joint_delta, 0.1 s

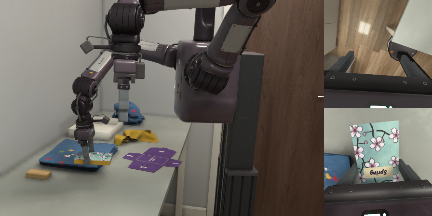R joints 102 22 -128 93 -58 17 -15, 458 -117 114, -15 1 -99, 8 100 0, 89. L joints 17 142 -14 113 -77 48 104, 322 467 441, 0 0 -100, 0 -100 0, 110. Torso joints 783. Base. Camera 313 1322 636, -9 -97 -21, -100 8 5

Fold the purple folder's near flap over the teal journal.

R504512499512502495499490 L513504504514496502508500 B486485483
